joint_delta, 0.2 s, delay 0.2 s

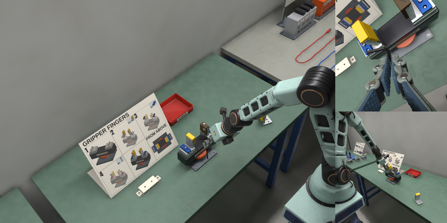R joints -33 18 -19 130 44 6 -6, 503 124 191, 46 10 -88, -29 -92 -25, 5. Torso joints 427. Base. Camera -124 842 1426, 53 -43 -73, -68 -73 -6

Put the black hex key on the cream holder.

R494573669498459225500495
